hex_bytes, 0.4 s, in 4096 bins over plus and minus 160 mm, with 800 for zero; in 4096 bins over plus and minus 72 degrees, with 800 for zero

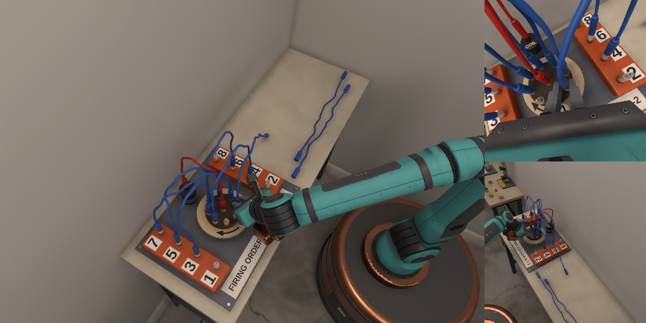R 9 907 433, -43 76 49, 75 0 66, 16. Camera 1014, 2 84 54, 100 -2 0

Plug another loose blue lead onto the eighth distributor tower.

7C17FF864800800800FFF
